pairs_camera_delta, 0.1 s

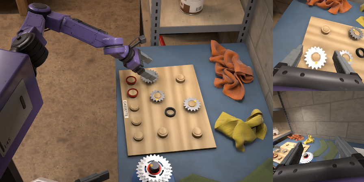R -57 246 912, 89 -30 34, 46 61 -64, 94. L 57 -92 1562, 70 38 61, 15 75 -64, 88. Base. Camera 1210, 0 -65 -76

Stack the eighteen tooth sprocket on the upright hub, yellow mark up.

R: position x=+0 y=+0 z=+0 | L: position x=+0 y=+5 z=+9 rotation rx=+0.0 ry=-0.6 rz=-0.8 | base forward=+0 left=+0 turn_left=+0.0
